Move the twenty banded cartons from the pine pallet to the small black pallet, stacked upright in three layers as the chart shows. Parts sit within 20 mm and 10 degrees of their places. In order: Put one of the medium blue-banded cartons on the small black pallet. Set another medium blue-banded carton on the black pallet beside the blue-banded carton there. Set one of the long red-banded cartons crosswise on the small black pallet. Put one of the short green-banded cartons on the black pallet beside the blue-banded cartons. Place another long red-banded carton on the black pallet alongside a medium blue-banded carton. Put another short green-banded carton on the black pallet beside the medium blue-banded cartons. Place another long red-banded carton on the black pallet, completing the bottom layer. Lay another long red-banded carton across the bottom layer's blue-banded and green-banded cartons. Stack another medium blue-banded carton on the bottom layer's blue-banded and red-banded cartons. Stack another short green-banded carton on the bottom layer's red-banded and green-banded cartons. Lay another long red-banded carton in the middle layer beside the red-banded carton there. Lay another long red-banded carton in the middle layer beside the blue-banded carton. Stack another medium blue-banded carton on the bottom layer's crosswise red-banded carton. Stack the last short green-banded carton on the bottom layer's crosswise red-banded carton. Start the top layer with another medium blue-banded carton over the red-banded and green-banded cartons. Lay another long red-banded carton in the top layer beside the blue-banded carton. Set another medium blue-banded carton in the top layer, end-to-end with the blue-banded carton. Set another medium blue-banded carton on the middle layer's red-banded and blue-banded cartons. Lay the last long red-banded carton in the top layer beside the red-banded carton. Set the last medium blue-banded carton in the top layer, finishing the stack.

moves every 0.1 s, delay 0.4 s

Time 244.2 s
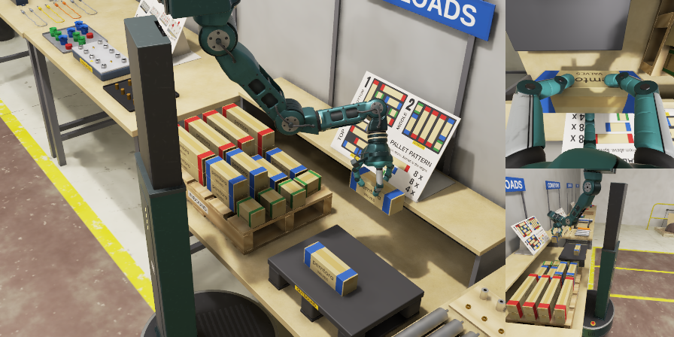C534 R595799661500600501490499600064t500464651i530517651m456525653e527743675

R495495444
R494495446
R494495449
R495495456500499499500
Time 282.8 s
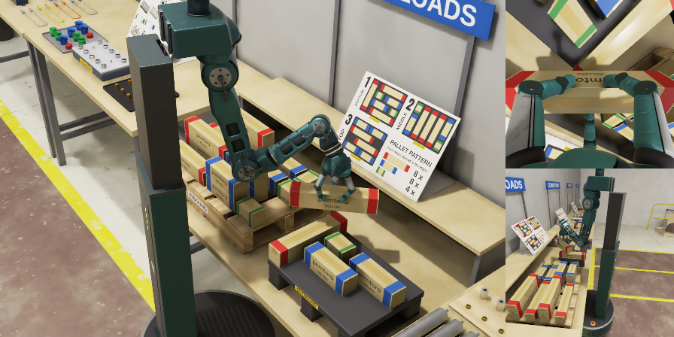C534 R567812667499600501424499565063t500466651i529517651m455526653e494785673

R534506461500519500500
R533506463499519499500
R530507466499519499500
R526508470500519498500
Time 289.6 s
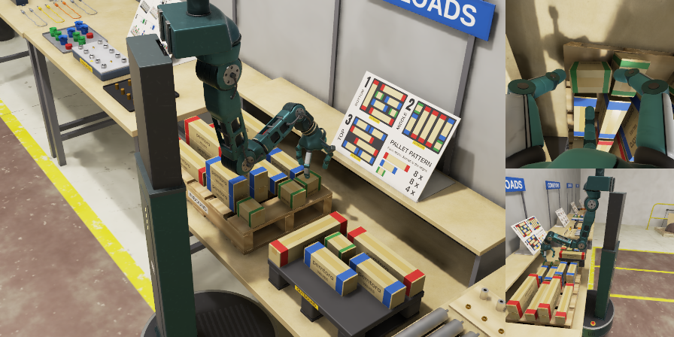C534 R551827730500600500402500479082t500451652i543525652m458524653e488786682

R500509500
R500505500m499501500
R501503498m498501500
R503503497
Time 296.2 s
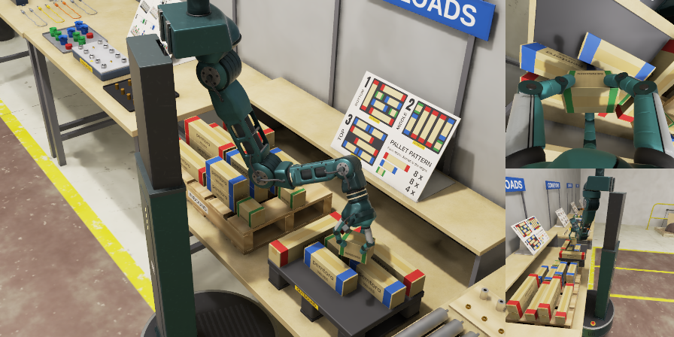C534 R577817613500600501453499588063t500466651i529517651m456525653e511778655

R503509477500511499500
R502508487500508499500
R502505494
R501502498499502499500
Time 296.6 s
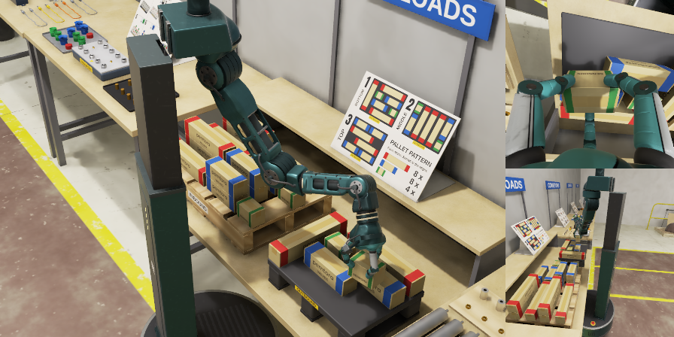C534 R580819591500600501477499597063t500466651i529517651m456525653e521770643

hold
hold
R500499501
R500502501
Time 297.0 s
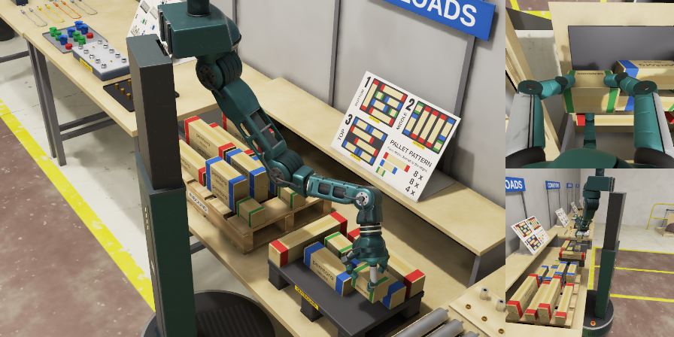C534 R581822584501600502489498599063t500466651i529517651m456525653e524765638

R500508500
R501517500
R501525500501500500500
R500530500
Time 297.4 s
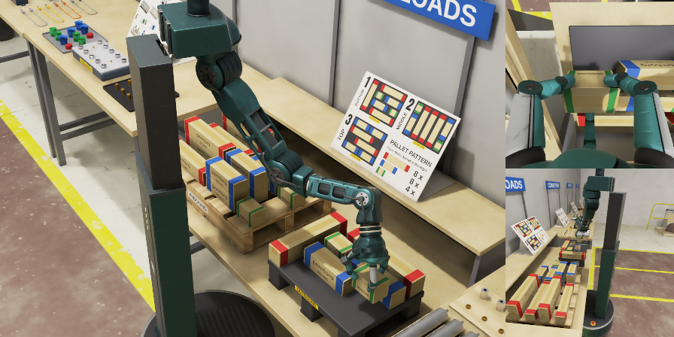C534 R581823584502600501490499599063t500466651i529517651m456525653e524765638

R500530499500500500500
R500525500
R500518501
R500510500
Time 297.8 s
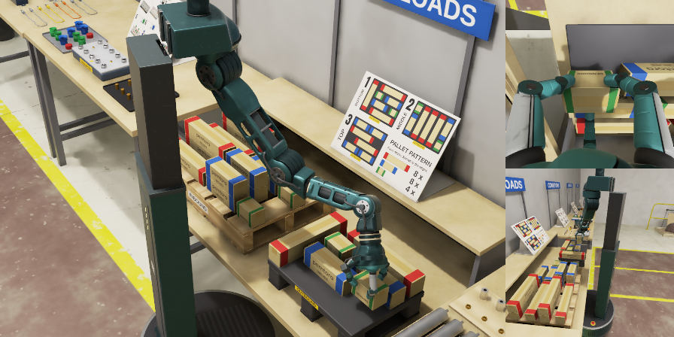C534 R582831584501600502489498599063t500466651i529517651m456525653e525764638

hold
R500501500
hold
hold
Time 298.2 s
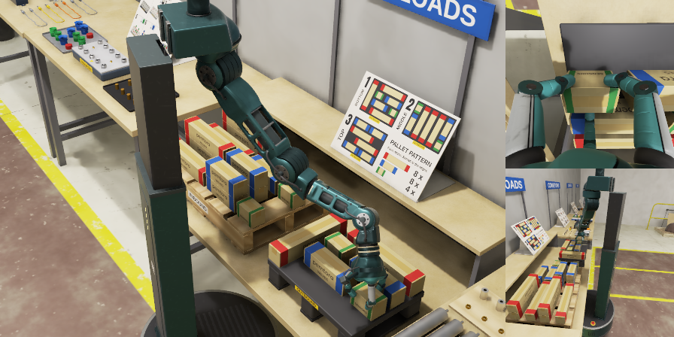C534 R582841584501600502490498599063t500466651i529517651m456525653e527762636

Rt500493500i507504500m500500501
Rt500490500
Rt500488500m501500500
Rt500490500i507504500
Rt500500501i507504499
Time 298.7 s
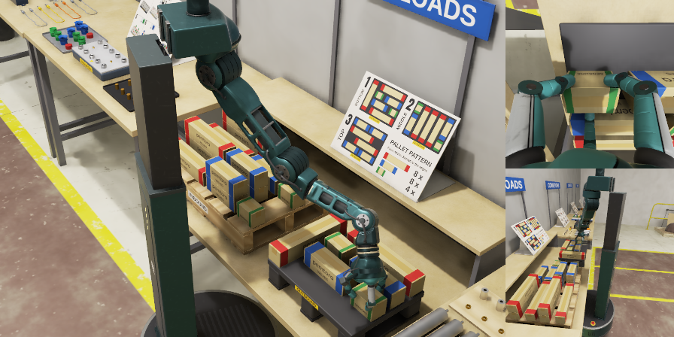C534 R582841584502600502489498599063t500466651i529517651m456525653e527761636

Rt500506500i505503500
Rt500508500i501500500
Rt500510499i497499500
Rt500512498
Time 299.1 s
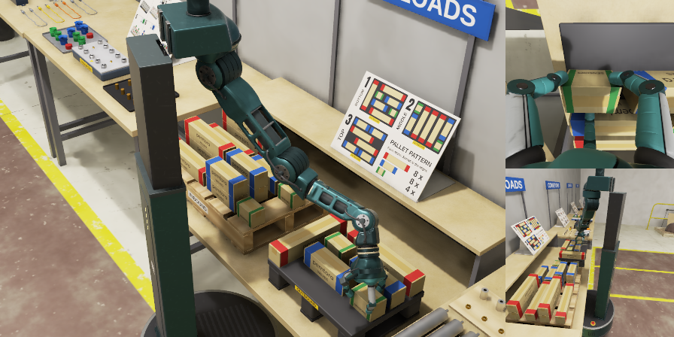C534 R582841584502600502490498599078t500453651i537521651m455526653e527761636

Rt500514498
Rt500512498m501500500
Rt500507498
Rt500499499m501499500
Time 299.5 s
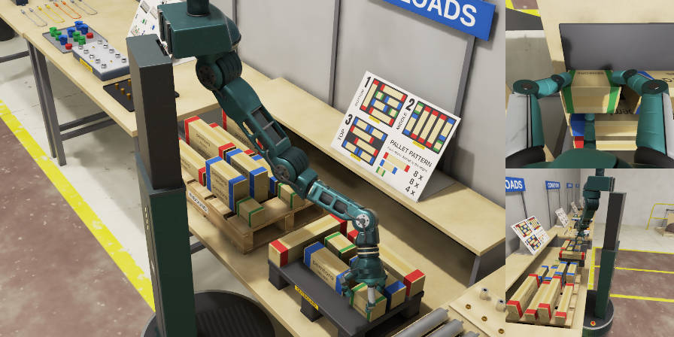C534 R581841584502600502490498599074t500461651i539523651m455526653e527761636

R500499501
R500493501
R500486501t500490502
R499478506499497501500t500486502m501499500
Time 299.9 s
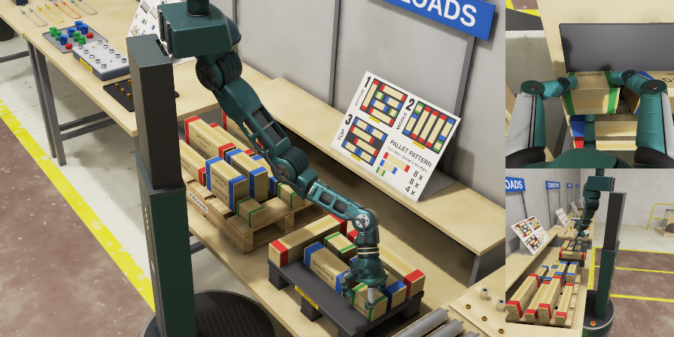C534 R581841584502600502490498599069t500470650i538522651m453527653e527761636

R496473514499494501500i499499501
R491475530499489501500t500498501
R486481544500486501500
R483488552500485501500i500500501
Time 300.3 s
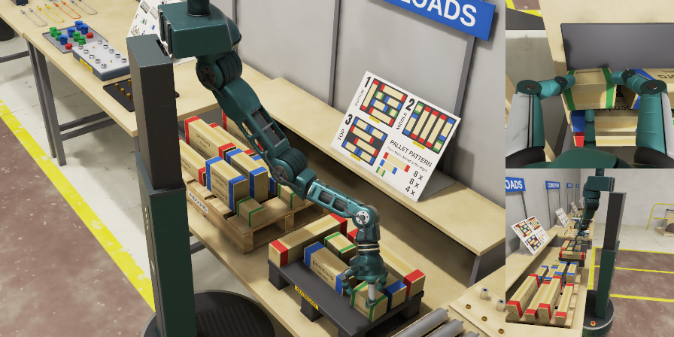C534 R582837584502600502489499599073t500463650i538522651m453527653e526763637

R483492554500485501500i500500501
R482495555500486501500
R482497555501487501500
R481497554501487501500
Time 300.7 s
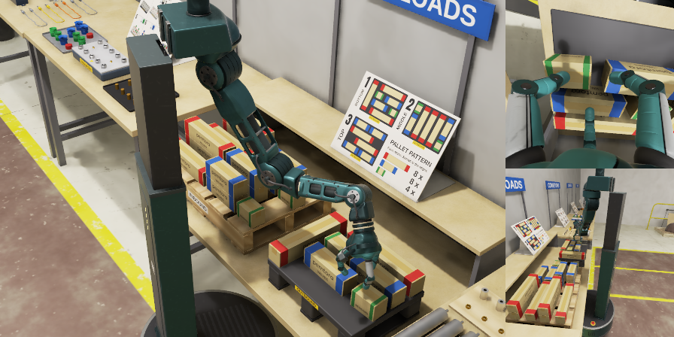C534 R578828598500600500474500596076t500457652i537521651m454527653e517773646

R481497554501487500500
R481497554501487500500
R481498554501487501500
R481498554501487501500
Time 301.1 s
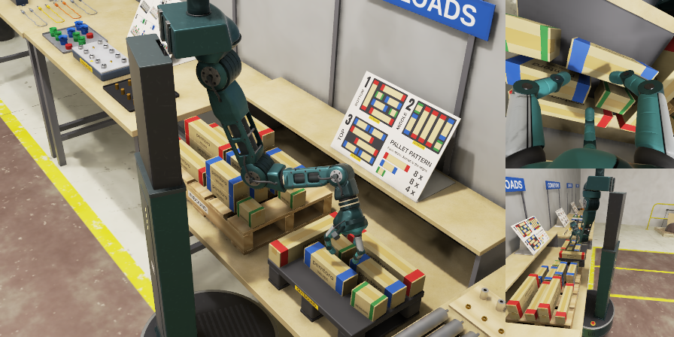C534 R571825620500600499455501589076t500458652i537521652m454527653e504782659

R481498554501487501500
R480497553501487501500
R480497553501487500500
R479497554501487500500
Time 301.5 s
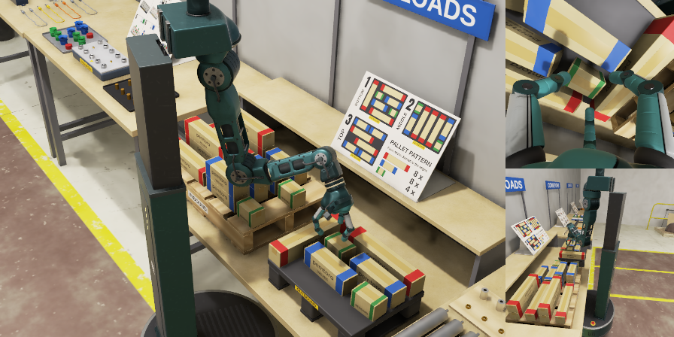C534 R563824643500600499439501580076t500458652i537521652m454527653e492786667

R479497553501487501500
R480497553501487501500
R480497554501486500500
R479497554501486500500
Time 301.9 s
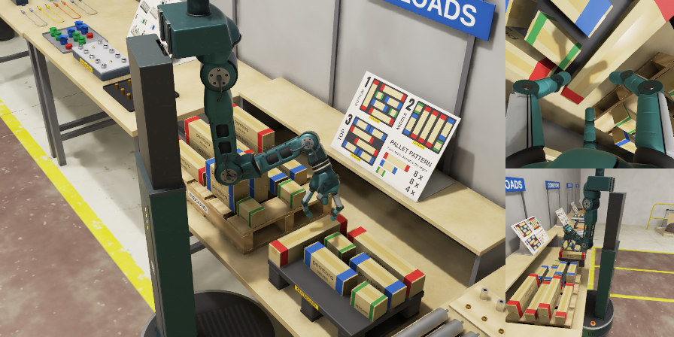C534 R555822665500600499426501567076t500458652i537521652m454527653e481787671

R479497553501486501500
R478497553501487501500
R478497553501487501500
R479497553501487501500
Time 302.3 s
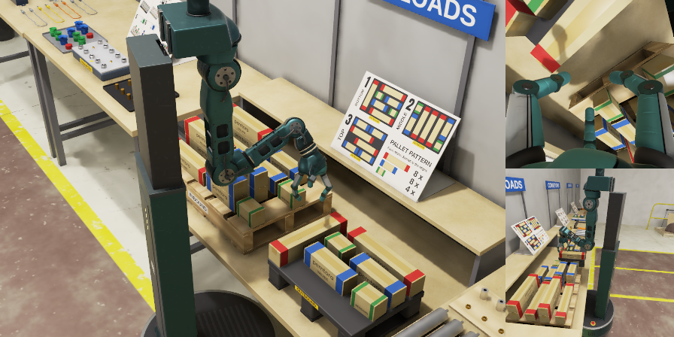C534 R547821687500600499414501551076t500458652i537521652m454527653e476787670

R478497554501486501500
R478496554501487501500
R477497553501487501500
R477497553501487500500
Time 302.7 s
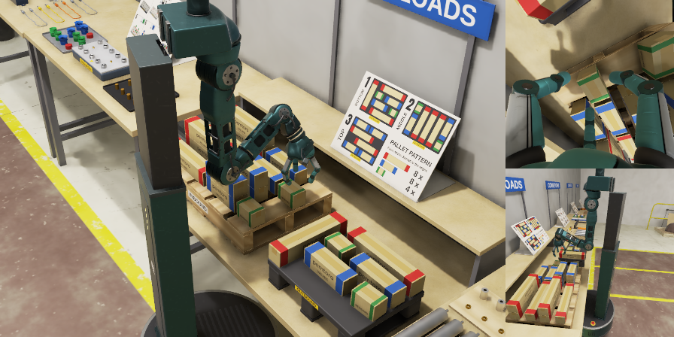C534 R538819708500600499406500534076t500458652i537521652m454527653e477787671

R476496552501487500500
R476496552501487501500
R476496552501487501500
R476496552501487500500
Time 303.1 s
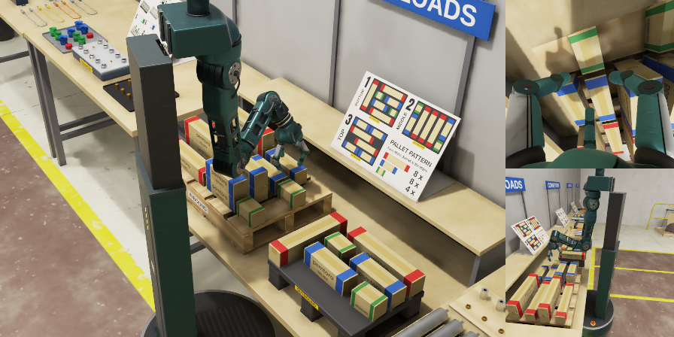C534 R529818730500600499401500516076t500458652i537521652m454527653e481787679

R476495551501487500500
R475495551500487500500
R475495551500487501500
R475496551501487501500
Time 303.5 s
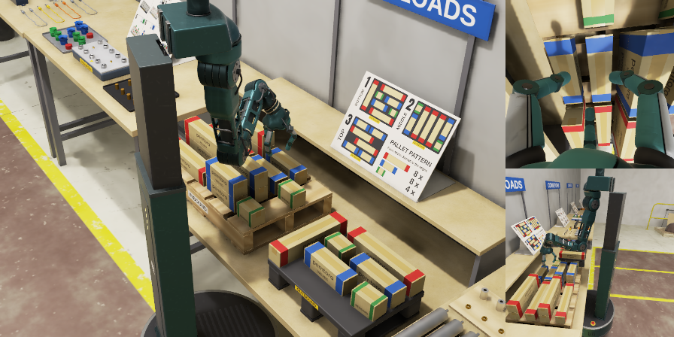C534 R519816751500600500400500497076t500458652i537521652m454527653e483784691

R476496551501487500500
R475497550501487500500
R475497550501486500500
R475499549501486500500
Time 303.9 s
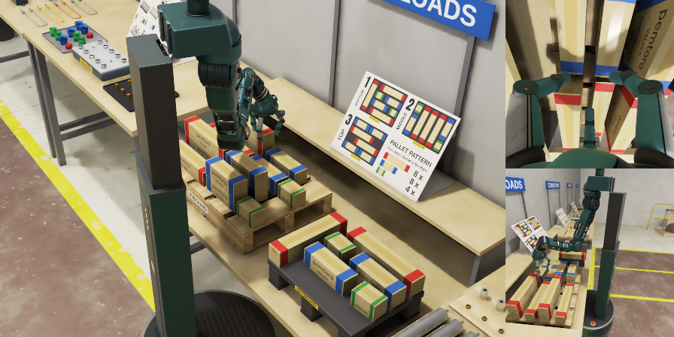C534 R509814773500600499402500479076t500458652i537521652m454527653e482779706

R476500547501486500500
R480504540502487501500
R485506531502488501500
R491507519501491500500
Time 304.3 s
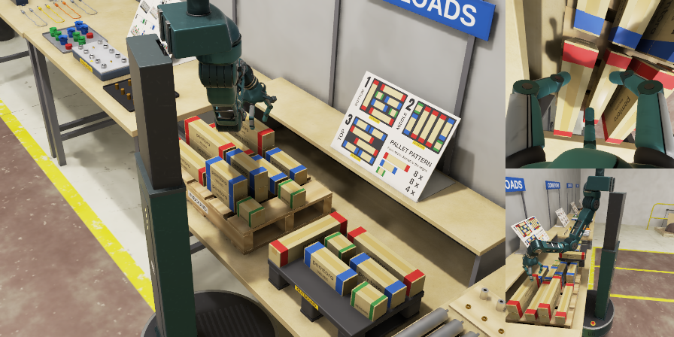C534 R498813794500600499408500460076t500458652i537521652m454527653e479771721

R495506511501494500500
R498504505500497500500
hold
R500500500
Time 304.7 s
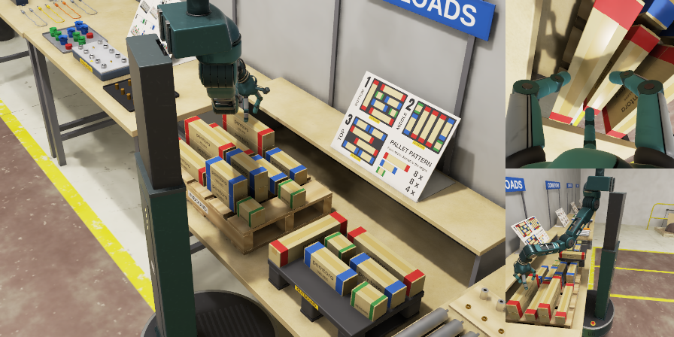C534 R491815809500600500417499444076t500458652i537521652m454527653e477761733

hold
Rt500494500i505503500m504498499
R500504500t500488500i510506500m499500499
R500510500t500485500i512507500m495503499
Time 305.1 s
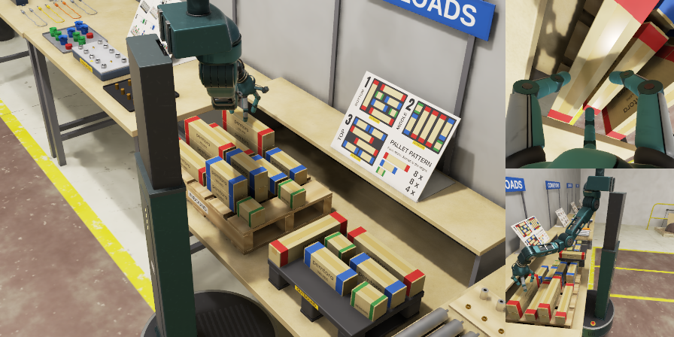C534 R490816811500600499419500441076t500458652i537521652m454527653e476758735

R500515500m494503500
R501518500i505503500
R501516500
R500512500
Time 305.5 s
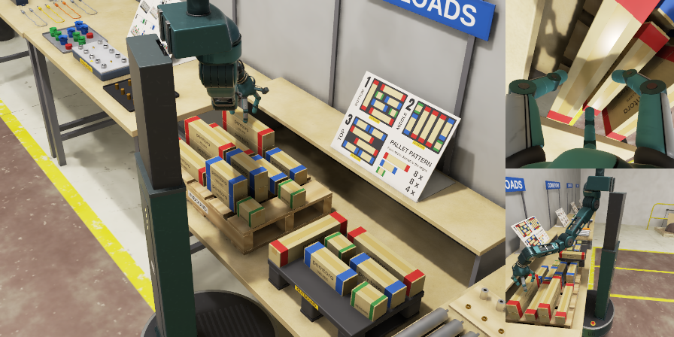C534 R490818811500600500419500441084t500450652i543525652m455526652e476758735

hold
R500502499
R500500500501500500500
hold
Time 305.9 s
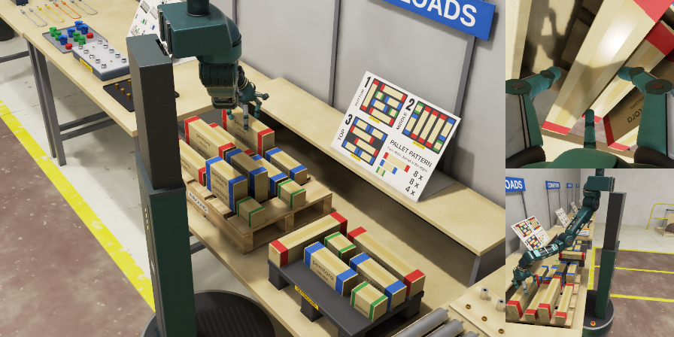C534 R490824811500600499419500441098t500442652i549529652m450529652e476757736

hold
Rt500504500i498499500m503498500
Rt500510500i493496500m508496500
Rt500513500i490494500m511494500
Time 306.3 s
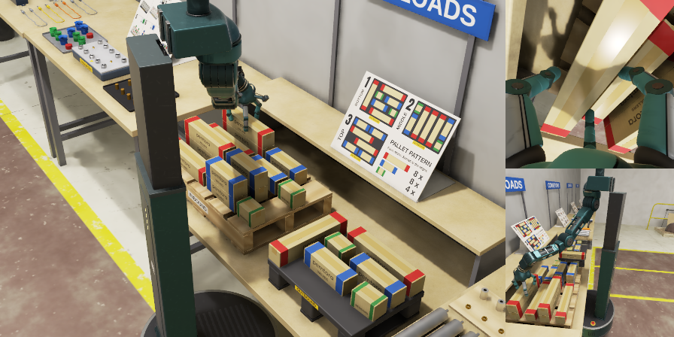C534 R490825811500600500419500441098t500442652i550529652m450529652e476758736

Rt500512500i490494500m511494500
Ri490494500m510494500
R500500499t500498500i490494500m499500500
Rt500503500i497498500m503498500
Rt500512498i490494497m512493497
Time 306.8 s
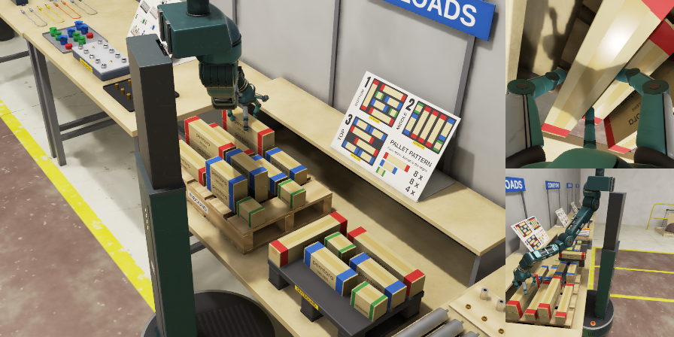C534 R490825811500600500419500441081t500451652i543525653m458524652e476758735

Rt500519497i482489494m521488494
Rt500521495i478487492m522487493
R500498500t500521496i480489494m519489495
R501493500500501500500i484490495m515491495
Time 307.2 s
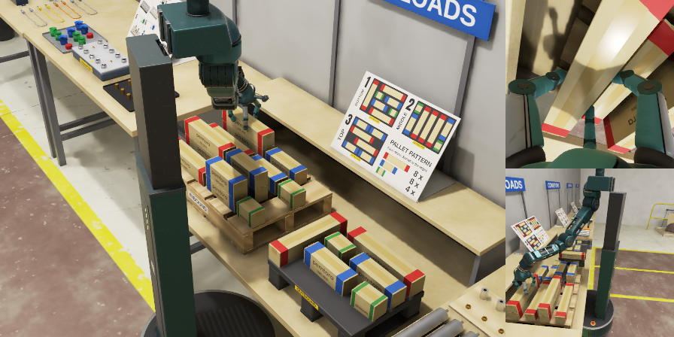C534 R490825811500600500419500441076t500451653i538522653m461523653e476758735

R503486498500502500500i488492496m513492496
R508479487500507500500i489492496m512492496
R513476473500511500500i489491496m511492496
R519477461500514500500i490491496m511491496
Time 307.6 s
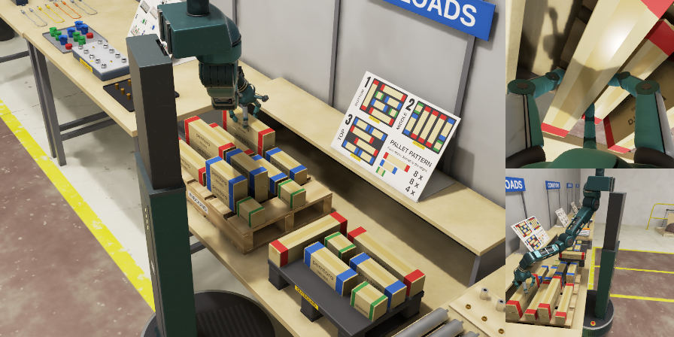C534 R490825811500600500419500441065t500449652i531518651m468518651e476758735

R524480454500515500500i490490496m511491496
R526485450500514500500i490490496m510490496
R526487450499513500500i491489496m510490496
R526489450499513499500i491489496m510489496
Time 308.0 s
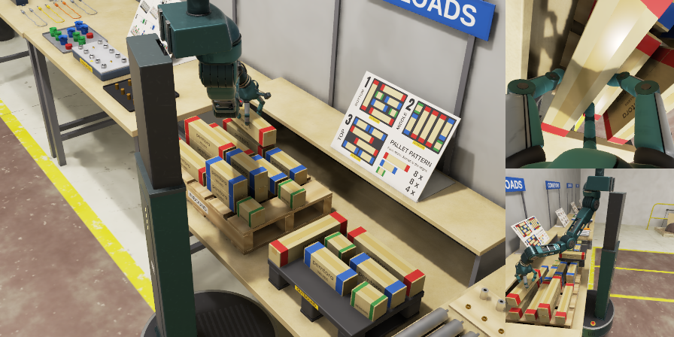C534 R494817804500600500413500450065t500449653i531518651m469518651e477763730

R527490450499514499500i491488496m510489496
R526492449499514500500i492488496m509488496
R526493449499513500500t500523495i492487496m509488496
R525495448499514499500i492487496m509488496
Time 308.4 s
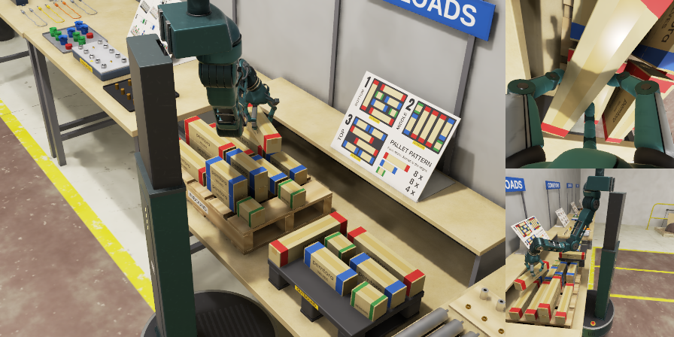C534 R504811784499600501405500469065t500449653i531518651m469518651e481774717

R524497447499515499500i493487496m508488496
R523499447499517500500i493487497m508487497
R522501447499518500500i493487497m508487497
R520503447500519500500i494486497m507487497
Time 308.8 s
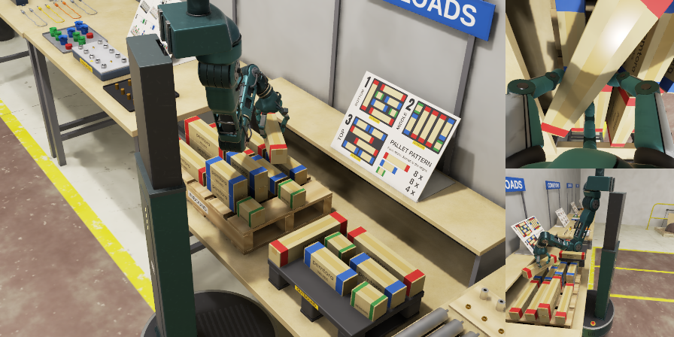C534 R514809763499600501401500487065t500449653i531518651m469518651e484780704

R519505446500520499500i494486496m507487496
R519506447499520499500i494486496m507487496
R518506449499520499500i494486497m506487496
R516506451499520500500i495486497m506487497
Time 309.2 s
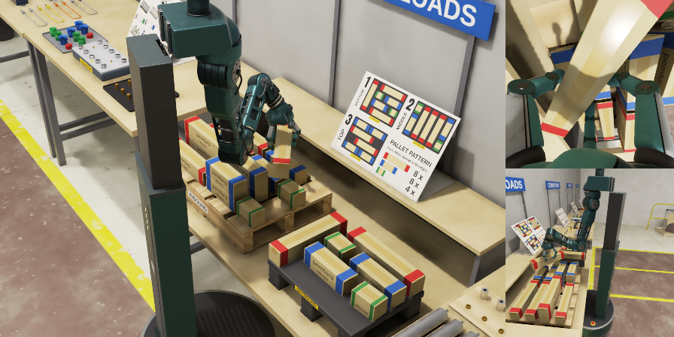C534 R523809741499600501401499512066t500449652i531518651m468518651e485784692

R515506452499520500500i495486497m506487497
R514505453499520499500i495486497m505486497
R514504454499519499500i495486497m505486497
R513503454499519499500i495486497m505486497
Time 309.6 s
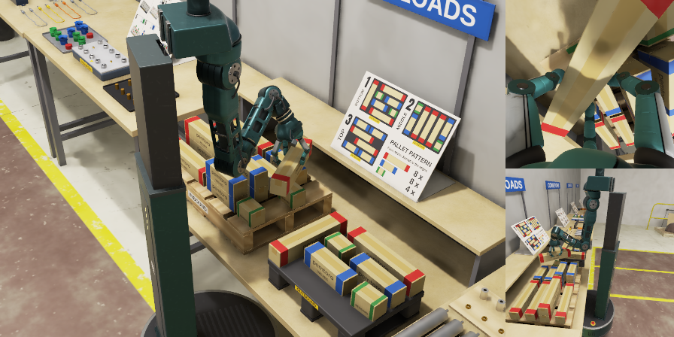C534 R531812720500600501408499539066t500449652i531518651m468518651e482786680

R512502455499520500500i495486497m505485497
R512502456499520500500i495486497m505485497
R512502457499520500500i495486497m504485497
R511501457499520499500i495486497m504485497
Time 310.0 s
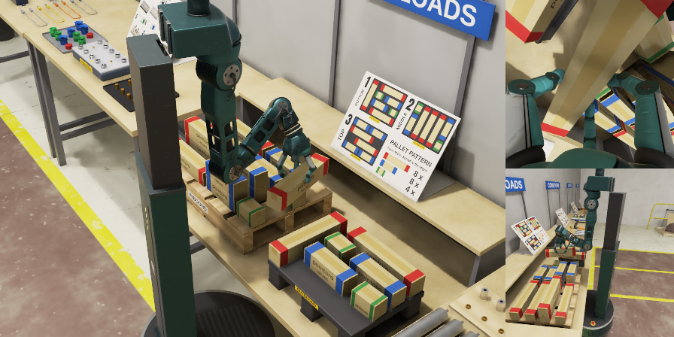C534 R536814700500600501423499563066t500449652i531518651m468518651e479787673

R510501457499520499500i495486497m504485497
R510501457498519500500i495486497m504485497
R511501457498519500500i495486497m504485497
R512500457499520499500i495486497m504485497
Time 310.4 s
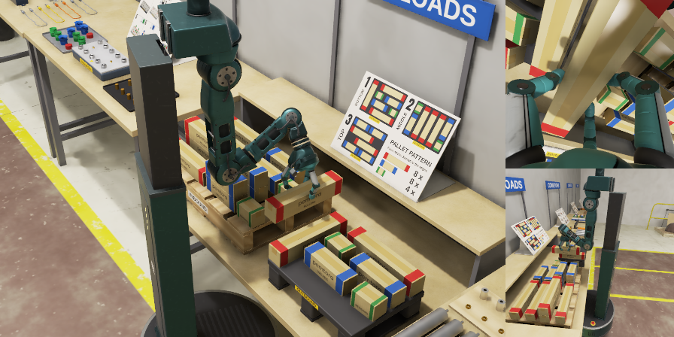C534 R541816682499600501444498583066t500449652i531518651m468518651e477787671

R511500457499520499500i495486497m504485497
R510500456499520500500i495486497m504485497
R510501456499520500500i495486497m504485497
R510500456499520500500i495486497m504485497
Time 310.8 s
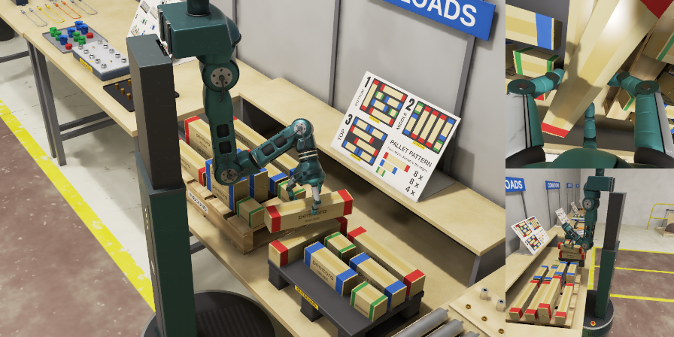C534 R545816664500600501469499595066t500449652i531518651m468518651e480787671

R510500456499519500500i495486497m504485497
R510500457499519500500i495486497m504485497
R510500457498520500500i495486497m504485497
R509499457498520500500i495486497m504485497
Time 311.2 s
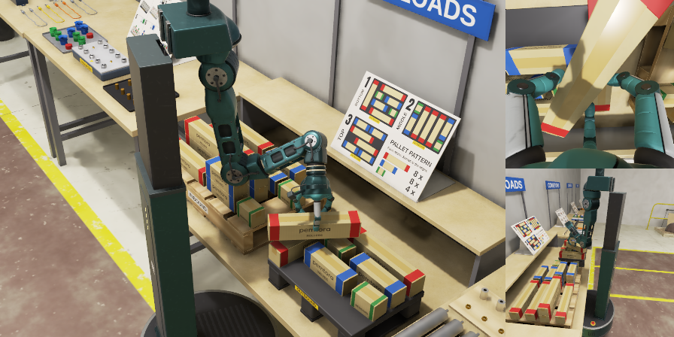C534 R548817646500600501498499600066t500449652i531518651m468518651e487787670

R508499458499520500500i495486497m504485497
R508500459499520500500i495486497m504485497
R507501461499519500500i495486497m504485497
R506501463499519500500i495486497m504485497
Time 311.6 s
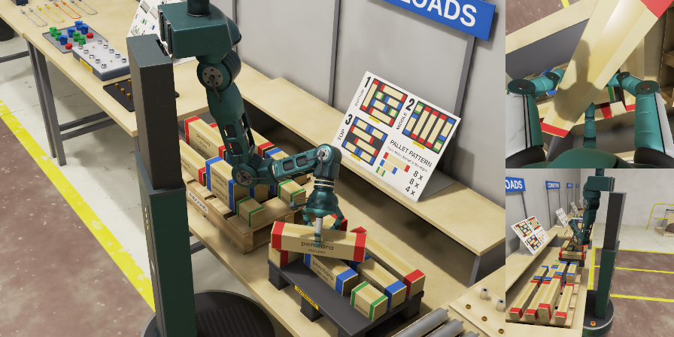C534 R552818628500600501526499597066t500449652i531518651m468518651e497785665

R506502466499520499500i495486497m504485497
R505503471498519500500i495486497m504485497
R504504477498518500500i495486497m504485497
R503505484499516501500i495486497m504485497
